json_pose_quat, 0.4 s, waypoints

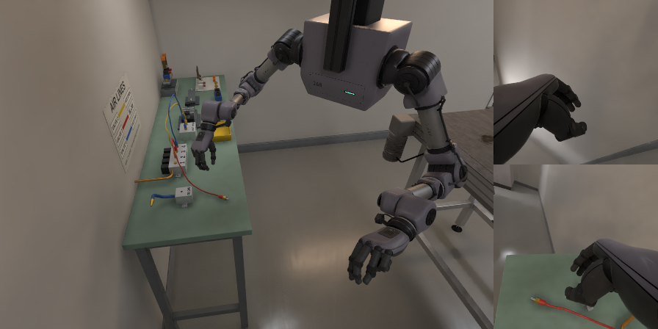R 398 -337 183, 1 19 -98, 98 19 5, 31, tips 15 24 124, 23 70 125, 5 70 125, -11 40 66, -27 38 59. L 522 360 273, 71 12 -69, -68 39 -63, 30, tips 15 -24 124, 22 -69 125, 5 -69 125, -11 -40 66, -27 -38 60. Base. Camera 971 447 904, -56 -56 -60, -69 73 -4
{"right": {"position": [0.398, -0.337, 0.183], "rotation": [0.058, -0.632, -0.769, -0.078], "gripper": 0.031, "thumb": [0.015, 0.024, 0.124], "index": [0.023, 0.070, 0.125], "middle": [0.005, 0.070, 0.125], "ring": [-0.011, 0.040, 0.066], "little": [-0.027, 0.038, 0.059]}, "left": {"position": [0.522, 0.360, 0.273], "rotation": [0.355, -0.528, 0.754, -0.167], "gripper": 0.030, "thumb": [0.015, -0.024, 0.124], "index": [0.022, -0.069, 0.125], "middle": [0.005, -0.069, 0.125], "ring": [-0.011, -0.040, 0.066], "little": [-0.027, -0.038, 0.060]}, "base": [0.000, 0.000, 0.000]}

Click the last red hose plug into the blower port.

{"right": {"rotation": [0.055, -0.632, -0.769, -0.081], "index": [0.022, 0.069, 0.125], "ring": [-0.012, 0.041, 0.066], "little": [-0.027, 0.038, 0.058]}, "left": {"position": [0.522, 0.359, 0.273], "rotation": [0.356, -0.529, 0.753, -0.164], "index": [0.022, -0.070, 0.125], "ring": [-0.012, -0.040, 0.066], "little": [-0.027, -0.038, 0.059]}, "base": [0.001, 0.002, 0.009]}
